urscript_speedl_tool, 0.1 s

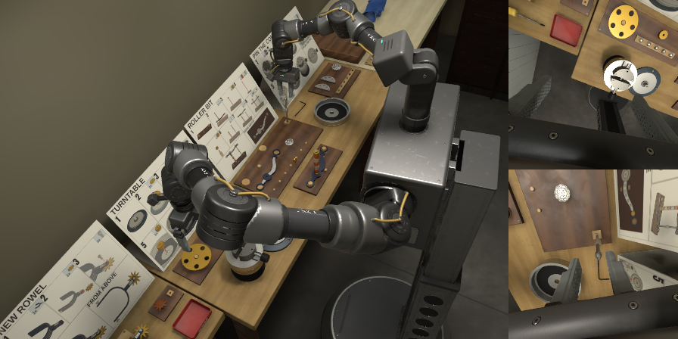R -12 1225 1473, -1 100 -3, -90 0 44, 34. L -283 1031 701, 0 100 0, 36 0 93, 110. Base. Camera 2261, -9 75 66, 99 12 0

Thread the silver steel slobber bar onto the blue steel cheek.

speedl(in_tool([0.000, 0.004, 0.001, 0.00, 0.00, 0.00]), a=5) # right
rq_move(175) # right
speedl(in_tool([0.000, 0.000, 0.000, 0.00, 0.00, 0.00]), a=5) # left
rq_move(0) # left
set_base([0.000, 0.000, 0.00])
